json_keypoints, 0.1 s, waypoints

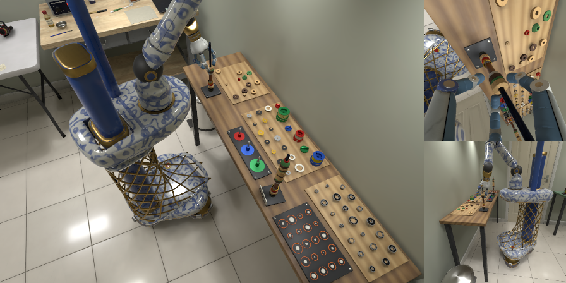R 401 74 943, 17 -38 -91, 39 -82 41, 47, tips 0 -31 146, 27 16 147, -28 16 147. Base. Camera -251 -774 1760, 37 46 -81, 77 -63 -1
{"arm": {"points": [381.3, 118.7, 1052.7, 388.3, 101.1, 929.6, 414.6, 46.3, 957.0], "thumb": [0.0, -30.9, 146.4], "index": [27.2, 15.9, 147.1], "middle": [-27.6, 15.7, 146.8]}, "base": [0.0, 0.0, 0.000]}

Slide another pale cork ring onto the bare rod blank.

{"arm": {"points": [377.5, 139.1, 1055.5, 384.4, 121.6, 932.3, 410.8, 66.6, 959.8], "thumb": [0.0, -31.2, 146.4], "index": [27.4, 16.2, 147.3], "middle": [-28.3, 16.4, 146.8]}, "base": [0.0, 0.1, 0.000]}
